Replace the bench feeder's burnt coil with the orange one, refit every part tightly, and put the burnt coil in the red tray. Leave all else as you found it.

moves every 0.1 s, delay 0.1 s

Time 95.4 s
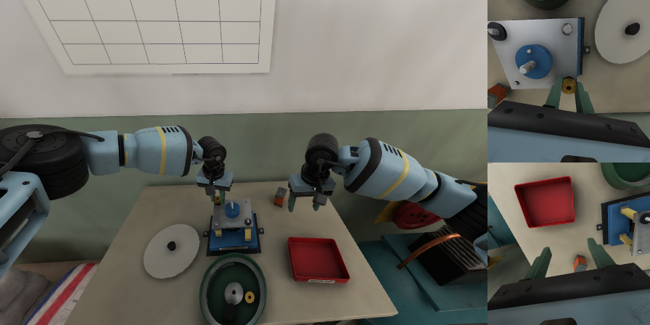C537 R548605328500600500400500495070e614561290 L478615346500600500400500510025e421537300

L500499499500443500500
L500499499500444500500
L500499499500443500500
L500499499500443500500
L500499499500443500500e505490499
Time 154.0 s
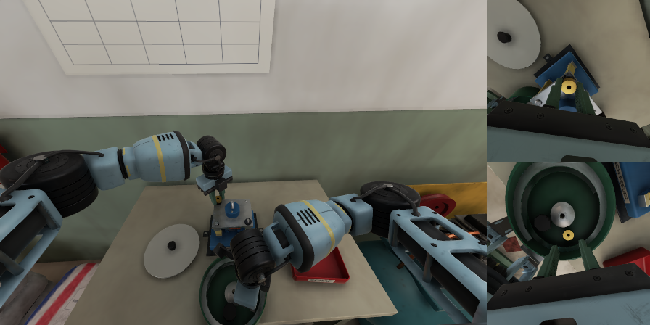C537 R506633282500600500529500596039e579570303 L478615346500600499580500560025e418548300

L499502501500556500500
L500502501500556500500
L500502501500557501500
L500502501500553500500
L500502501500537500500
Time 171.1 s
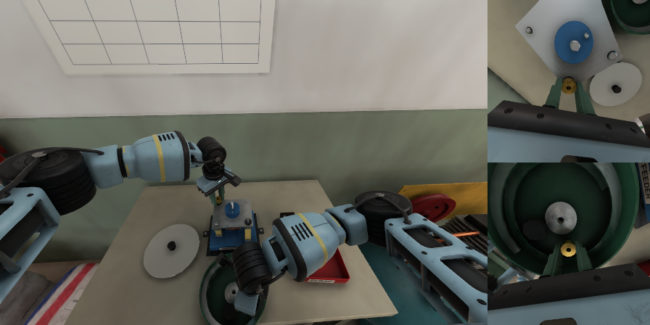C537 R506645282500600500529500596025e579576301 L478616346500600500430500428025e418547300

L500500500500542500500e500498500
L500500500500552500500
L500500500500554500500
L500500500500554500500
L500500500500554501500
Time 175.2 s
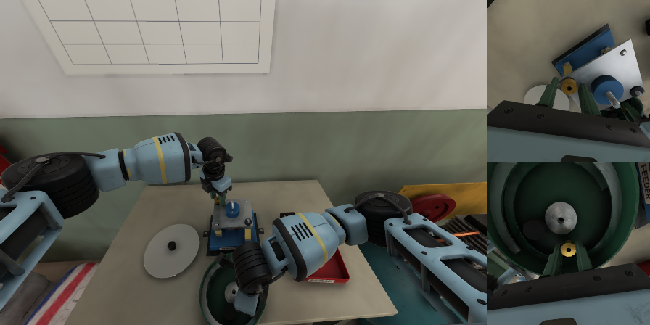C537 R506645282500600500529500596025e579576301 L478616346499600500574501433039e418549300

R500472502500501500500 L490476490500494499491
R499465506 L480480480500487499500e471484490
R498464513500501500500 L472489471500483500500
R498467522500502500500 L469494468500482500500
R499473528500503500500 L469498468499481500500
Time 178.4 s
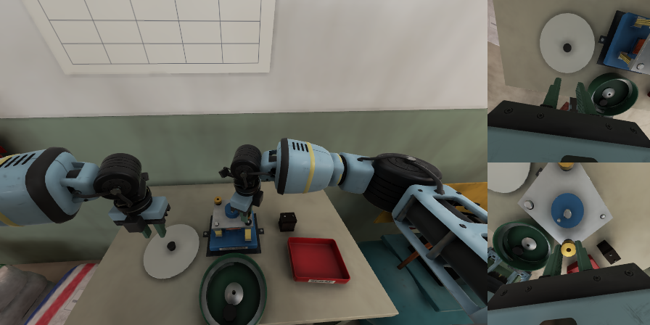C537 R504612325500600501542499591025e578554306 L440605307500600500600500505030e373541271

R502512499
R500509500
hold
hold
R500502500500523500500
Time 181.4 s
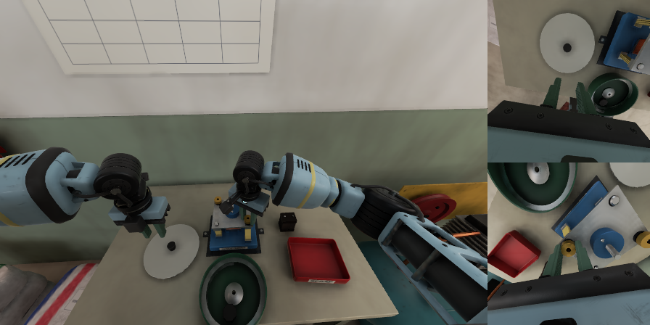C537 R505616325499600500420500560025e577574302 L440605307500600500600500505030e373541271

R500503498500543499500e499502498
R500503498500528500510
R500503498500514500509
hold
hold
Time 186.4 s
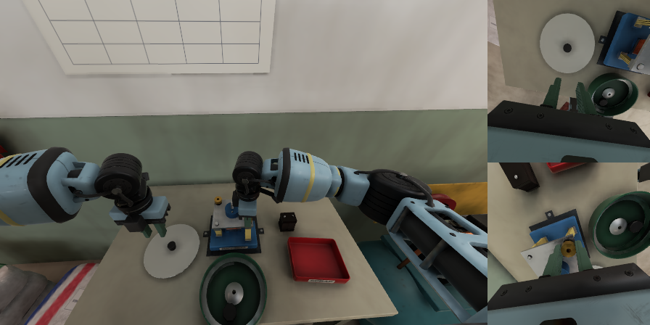C537 R504616324500600499484499401025e579564304 L441605308500600500600500505030e373541271

R501501499501556500500
R501501499501556500500
R501501498501557499500
R500501498501556499500
R500501498501556499500
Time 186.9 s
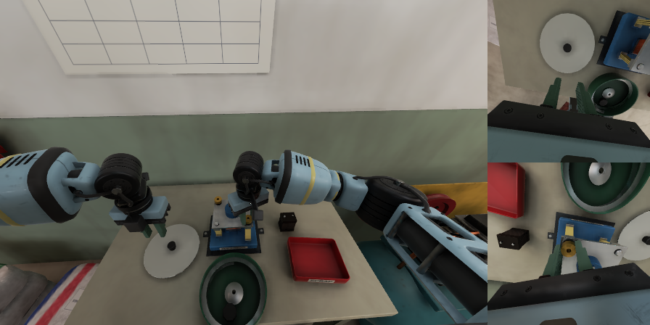C537 R504616325499600499406499465025e579568304 L440605308500600500600500505030e373541271

R500501498501557499500
R500501498501556500500
R500501498500556500500e498507498
R500501498500557500500
R500501498500554500500
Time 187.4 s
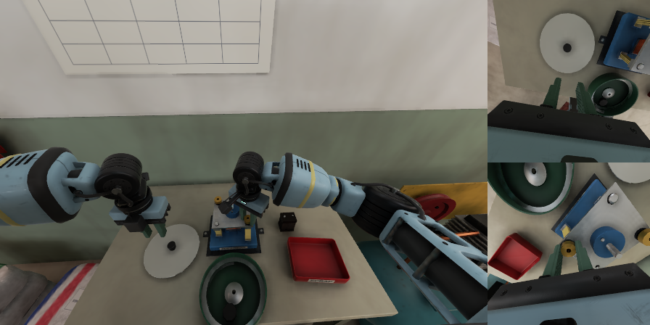C537 R504616325500600500423500563025e578572302 L440605308500600500600500505030e373541271

R500501498500539500500
R499501498500523500500
R499501498500511500500
hold
hold
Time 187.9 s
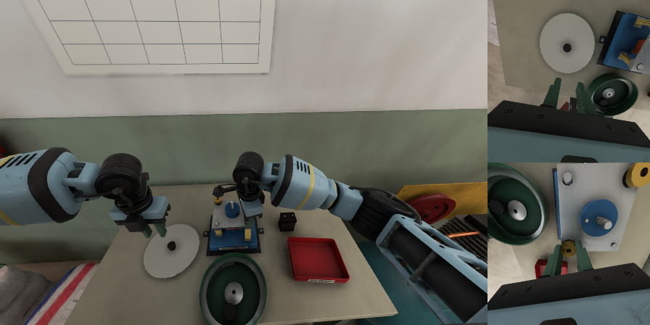C537 R504616325500600500474500597025e577575301 L440605308500600500600500505030e373541271

R500501498500499500510
R500501498500499500509
hold
hold
R500500501500496500500
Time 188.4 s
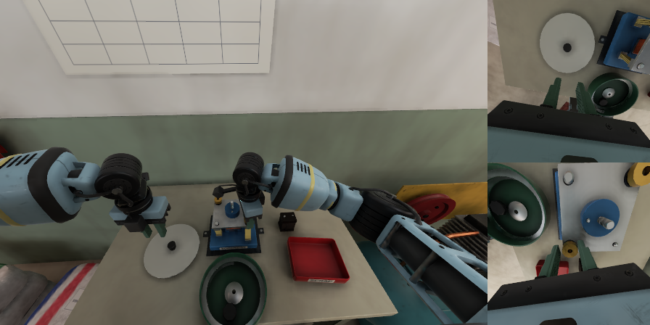C537 R504617324500600500474500597034e577576302 L440605308500600500600500505030e373541271

R499500500500477500500
R500500500500456500500
R500500500500445500500
R500500500499443500500
R500499500499443500500
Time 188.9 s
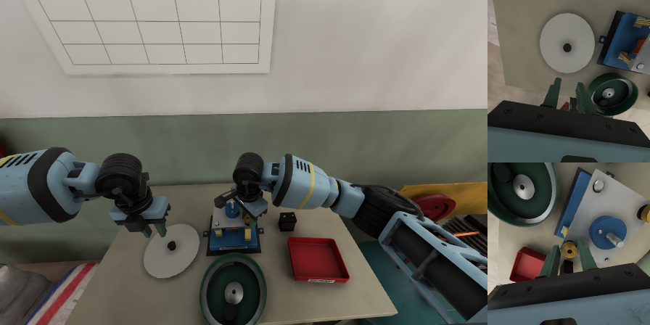C537 R504617324500600500429500570034e578573302 L440605308500600500600500505030e373541271

R500500500500443500500
R500500500500444500500
R500500500499443500500
R500500501499444500500
R500500501500443500500
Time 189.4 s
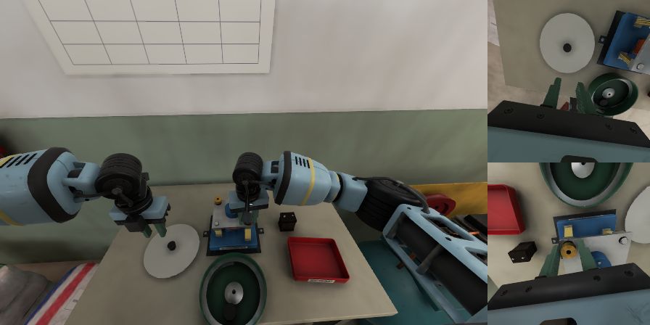C537 R504617324500600500404500473034e578567304 L440605308500600500600500505030e373541271

R500500500500443500500
R500499500500443500500
R500500500499444500500
R500500500499443500500
R500500500500443500500
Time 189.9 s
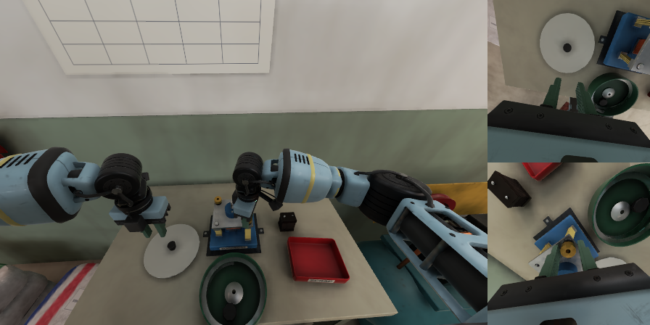C537 R504617324500600500475500403034e579563305 L440605308500600500600500505030e373541271

R500500500500443500500
R500499500499444499500
R500500500499443499500
R500500500499443500500
R500500500500443500500
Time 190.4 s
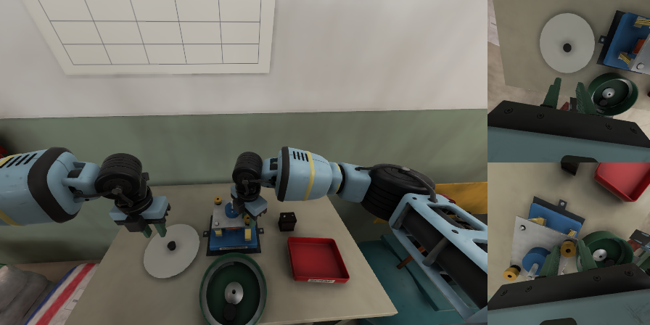C537 R504617324501600500571500430034e579560305 L440605308500600500600500505030e373541271

R500500500500444500500
R500500500499446500500
R500500500499460500500
R500500500500476500500
R500500500500489500500
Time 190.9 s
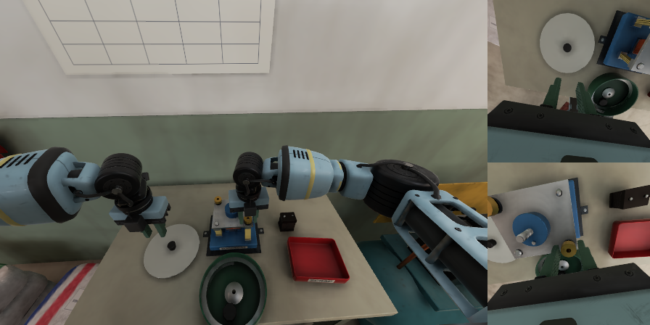C537 R504617324500600500599500517034e579558306 L440605308500600500600500505030e373541271

hold
hold
R500500500500500500466
hold
hold
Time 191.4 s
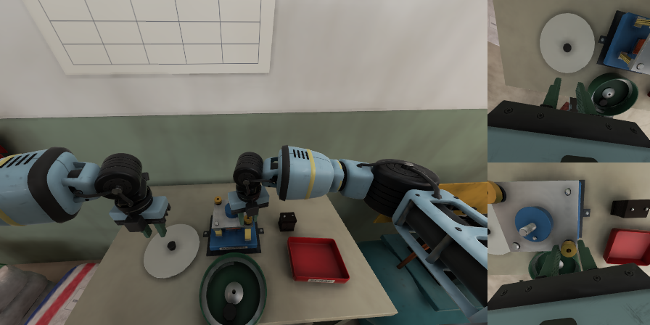C537 R504617324500600500596500526027e579557306 L440605308500600500600500505030e373541271

hold
R500500500500504500500
R500500500500524500500
R500500500501545500500
R500500500501555500500
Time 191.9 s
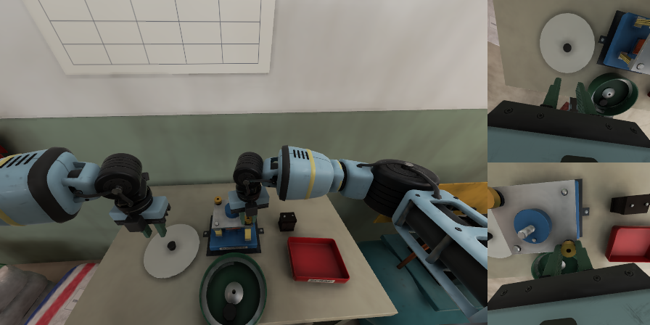C537 R504617324500600500599500513025e579558306 L440605308500600500600500505030e373541271

R500500500501556500500
R500500500501557500500
R500500500501557500500
R501500500501556500500
R501500500501557500500
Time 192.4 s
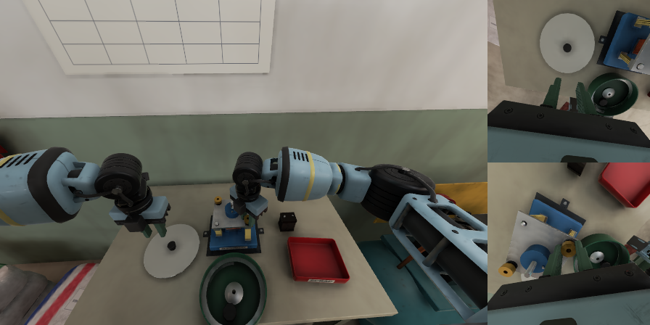C537 R504617324500600500562500422025e579561305 L440605308500600500600500505030e373541271

R501500499501557500500
R501500499501556500500
R501500499501556500500
R501500499501557500500
R501500499501557500500
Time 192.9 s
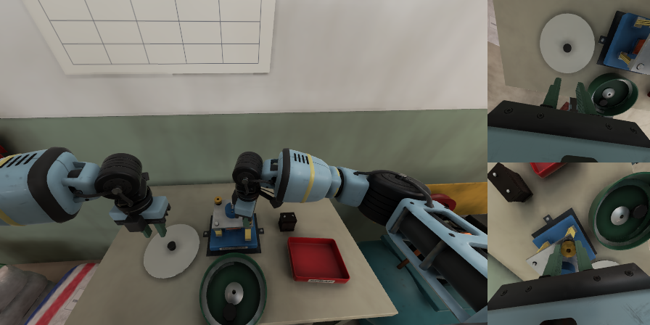C537 R504617325500600499463499407025e579564304 L441605308500600500600500505030e373541271

R501500498501557500500
R501501498501557500500
R501501498501556499500
R500501498501556499500
R500501498501557499500
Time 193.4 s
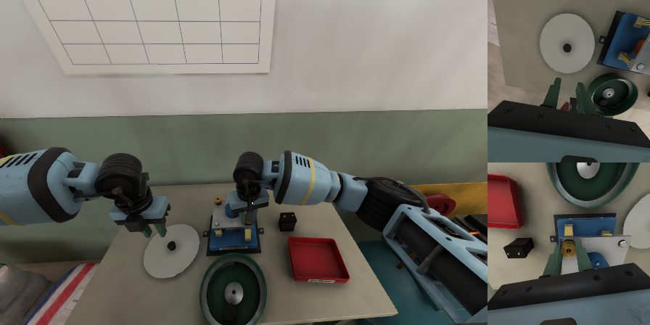C537 R504617325499600500401499485025e578568303 L440605308500600500600500505030e373541271

R500501498500557500500
R500501498500557500500
R500501498500557500500
R500501498501553500500
R499501498501539500500
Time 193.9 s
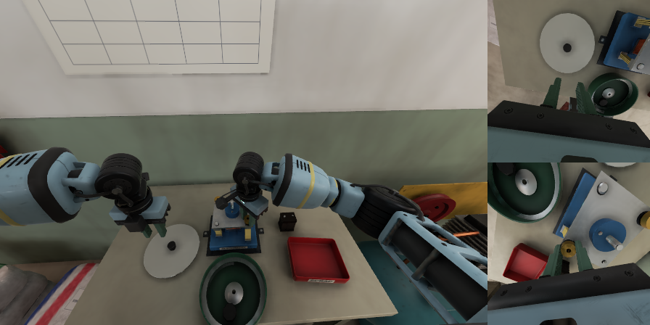C537 R504617325500600500438500578025e577574302 L440605308500600500600500505030e373541271

R499501498500523500500
R499501498500511500500
hold
hold
R499501498500499500510
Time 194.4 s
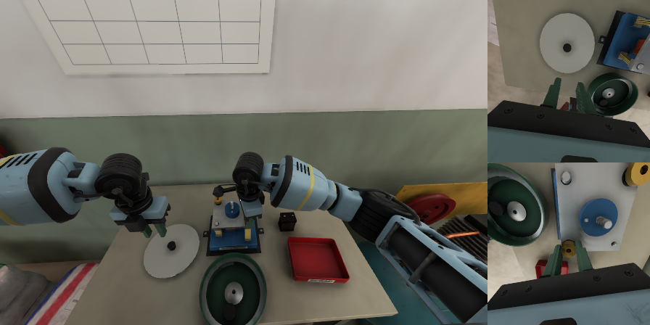C537 R504617325500600500475500597025e577576301 L440605308500600500600500505030e373541271

R499501498500499500509
hold
hold
R500500500500496500500
R500500500500477500500
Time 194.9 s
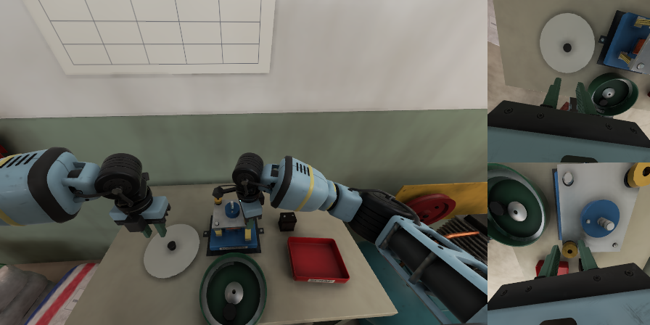C537 R504617324500600500474500597035e577576301 L440605308500600500600500505030e373541271

R500500500500456500500
R501499501500446500500
R500500500499443500500
R500500500499443500500
R500500500499444500500
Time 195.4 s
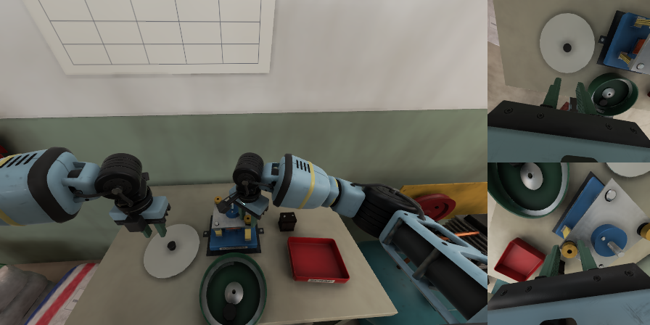C537 R504617324500600500415500553034e578572303 L440605308500600500600500505030e373541271

R500499501500443500500
R500500501500443500500
R500500500500443500500
R500500500499443500500
R500500500499444500500
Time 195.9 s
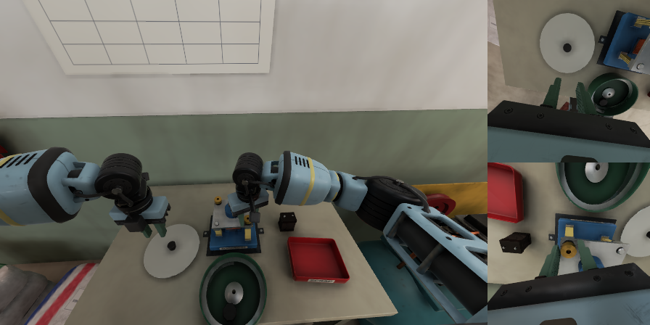C537 R504617325500600500412500453034e578567304 L440605308500600500600500505030e373541271

R500499500500443500500
R500500500500444500500
R500500500499443500500
R500500500499443500500
R500500500500443500500
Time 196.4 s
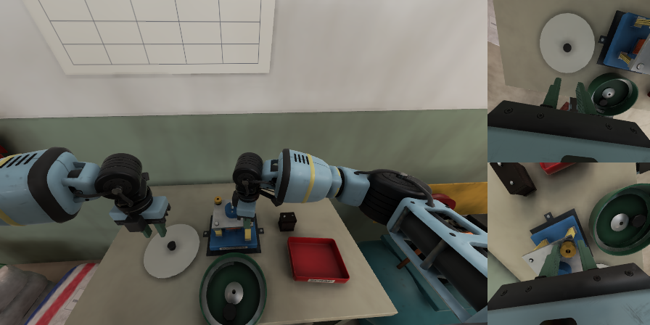C537 R504617324500600500496500400034e579563305 L440605308500600500600500505030e373541271

R500500500500444500500
R500500500500443499500
R500500500499443499500
R500500500499444500500
R500500501499444500500
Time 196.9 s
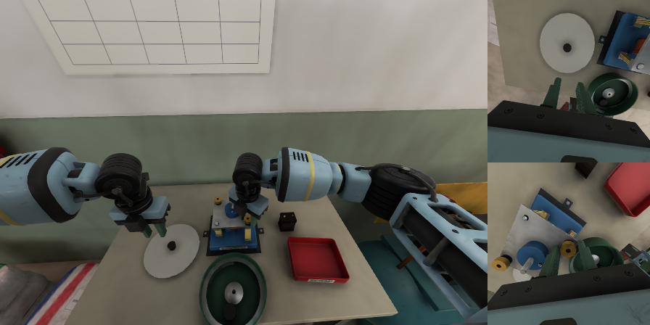C537 R504617324500600500584500446034e579560305 L440605308500600500600500505030e373541271

R500499500500446500500
R500500500500460500500
R500500500500476500500
R500500500500490500500
R500500500500497500500
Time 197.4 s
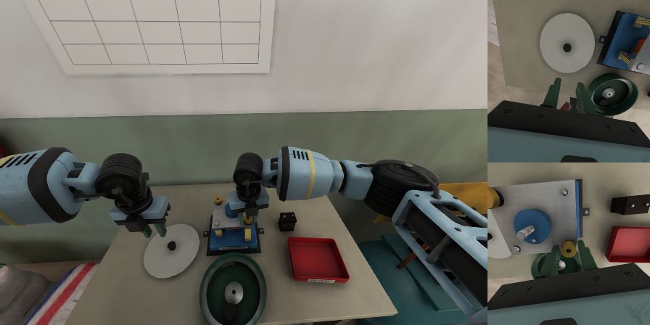C537 R504617324500600500597500523034e579558306 L440605308500600500600500505030e373541271

hold
R500500500500500500466
hold
hold
hold
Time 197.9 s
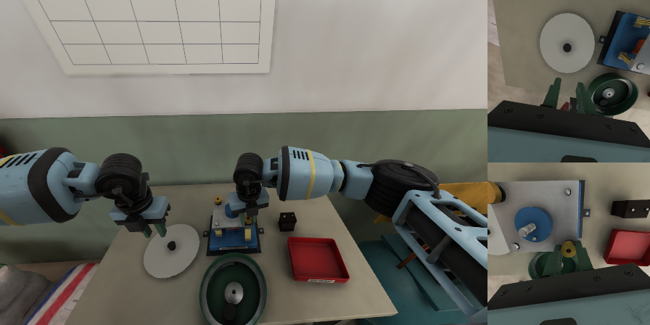C537 R504617324500600500596500526025e579558306 L440605308500600500600500505030e373541271

R500500500500504500500
R500500500500522500500
R500500500500541500500
R500500500500551500500
R500500500500552500500
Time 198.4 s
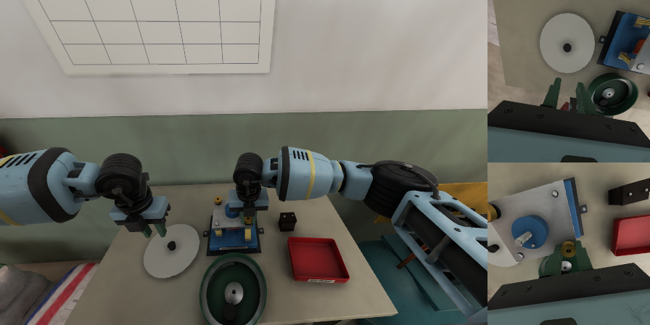C537 R504617324500600500600500496025e579558306 L440605308500600500600500505030e373541271

R500500500501553500500
R500500500501553500500
R500500500501553500500
R501500500501552500500
R501500500501553500500
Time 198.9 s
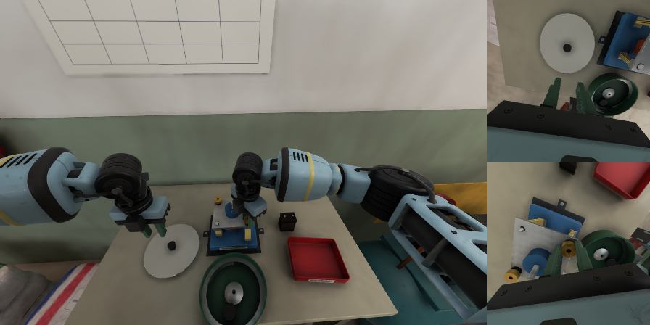C537 R504617324500600500553500415025e579561305 L440605308500600500600500505030e373541271

R501500499501553500500
R501500499501552500500
R501500499501552500500
R501500499501553500500
R501500499501553500500
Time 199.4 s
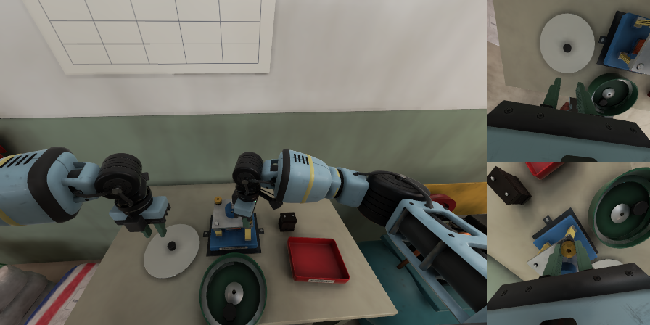C537 R504617325500600499460499408025e579565304 L441605308500600500600500505030e373541271

R501500499501553500500
R501500498501553499500e500504499
R501500498501553499500
R500500498501553499500
R500500498501553499500
